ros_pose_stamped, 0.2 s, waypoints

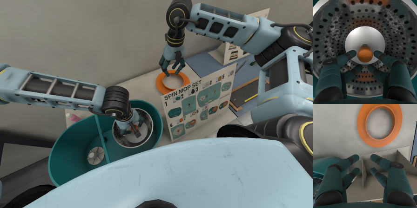R 457 -195 252, 0 -2 -100, 0 -100 2, 24, tips 18 -20 131, 19 20 131, -19 21 131, -19 -21 132. L 284 45 142, 0 0 -100, -33 94 0, 38, tips 18 27 131, 19 -27 131, -19 -13 127, -19 14 128. Base. Camera 116 -20 613, 45 -14 -88, -29 -96 0
right_pose: {position: {x: 0.4573, y: -0.1950, z: 0.2519}, orientation: {x: 1.000, y: 0.000, z: 0.000, w: 0.008}}
right_gripper: {position: 0.0241}
right_thumb: {thumb_x: 0.0183, thumb_y: -0.0202, thumb_z: 0.1309}
right_index: {index_x: 0.0186, index_y: 0.0201, index_z: 0.1310}
right_middle: {middle_x: -0.0186, middle_y: 0.0205, middle_z: 0.1313}
right_ring: {ring_x: -0.0186, ring_y: -0.0205, ring_z: 0.1315}
left_pose: {position: {x: 0.2838, y: 0.0450, z: 0.1423}, orientation: {x: -0.166, y: 0.986, z: -0.001, w: 0.001}}
left_gripper: {position: 0.0376}
left_thumb: {thumb_x: 0.0182, thumb_y: 0.0270, thumb_z: 0.1308}
left_index: {index_x: 0.0186, index_y: -0.0268, index_z: 0.1311}
left_middle: {middle_x: -0.0186, middle_y: -0.0131, middle_z: 0.1273}
left_ring: {ring_x: -0.0186, ring_y: 0.0142, ring_z: 0.1277}
base: {forward: 0.0000, left: 0.0000, turn_left: 0.000}

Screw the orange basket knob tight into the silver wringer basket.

right_pose: {position: {x: 0.4572, y: -0.1948, z: 0.2520}, orientation: {x: 1.000, y: 0.000, z: 0.000, w: 0.008}}
right_thumb: {thumb_x: 0.0183, thumb_y: -0.0200, thumb_z: 0.1309}
right_index: {index_x: 0.0186, index_y: 0.0198, index_z: 0.1309}
right_middle: {middle_x: -0.0186, middle_y: 0.0204, middle_z: 0.1317}
right_ring: {ring_x: -0.0186, ring_y: -0.0204, ring_z: 0.1316}
left_pose: {position: {x: 0.2778, y: 0.0533, z: 0.1430}, orientation: {x: -0.437, y: 0.899, z: 0.000, w: 0.001}}
left_gripper: {position: 0.0393}
left_thumb: {thumb_x: 0.0182, thumb_y: 0.0276, thumb_z: 0.1308}
left_index: {index_x: 0.0186, index_y: -0.0280, index_z: 0.1311}
left_middle: {middle_x: -0.0186, middle_y: -0.0261, middle_z: 0.1308}
left_ring: {ring_x: -0.0186, ring_y: 0.0263, ring_z: 0.1307}
base: {forward: 0.0000, left: 0.0001, turn_left: 0.000}
